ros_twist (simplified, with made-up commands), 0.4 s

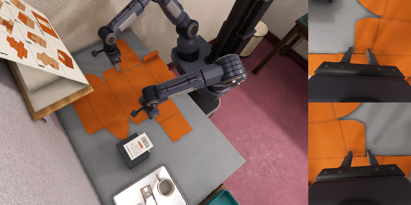R 558 -248 828, 0 6 -100, -3 -100 -6, 45. L 567 108 829, 0 -9 -100, -2 -100 9, 45. Base. Camera 779 392 1685, -29 -33 -90, -82 57 5

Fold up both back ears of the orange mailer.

right_twist: {linear: {x: -0.001, y: 0.000, z: -0.037}, angular: {x: -0.11, y: 0.01, z: 0.00}}
right_gripper: {position: 0.045}
left_twist: {linear: {x: -0.003, y: -0.025, z: -0.029}, angular: {x: 0.00, y: 0.00, z: 0.00}}
left_gripper: {position: 0.045}
cmd_vel: {linear: {x: 0.000, y: 0.000}, angular: {z: 0.000}}
